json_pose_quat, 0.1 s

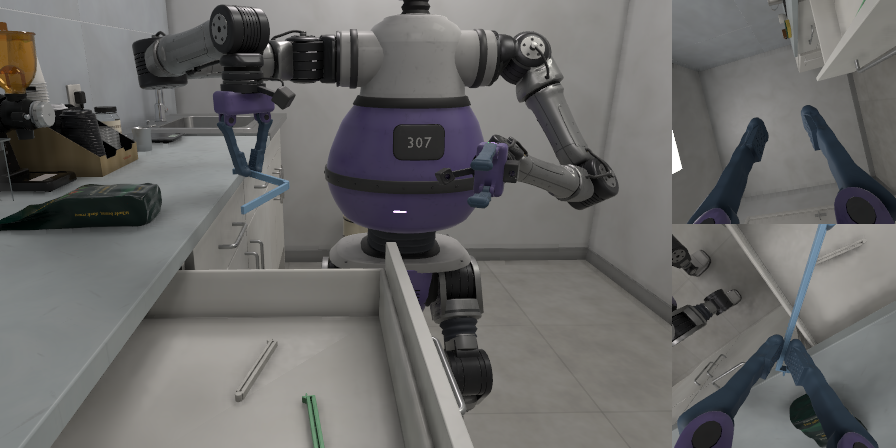R 472 -334 270, 0 1 -100, 64 -77 -1, 4. L 550 25 260, 90 -43 0, 0 0 -100, 40. Camera 1266 -204 431, -95 1 -31, 2 100 0
{"right": {"position": [0.472, -0.334, 0.270], "rotation": [0.003, -0.940, -0.341, 0.000], "gripper": 0.004}, "left": {"position": [0.550, 0.025, 0.260], "rotation": [0.378, -0.379, 0.597, -0.597], "gripper": 0.040}}

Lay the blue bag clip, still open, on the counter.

{"right": {"position": [0.500, -0.382, 0.270], "rotation": [0.000, -0.966, -0.258, -0.003], "gripper": 0.000}, "left": {"position": [0.539, 0.051, 0.260], "rotation": [0.379, -0.380, 0.596, -0.597]}}
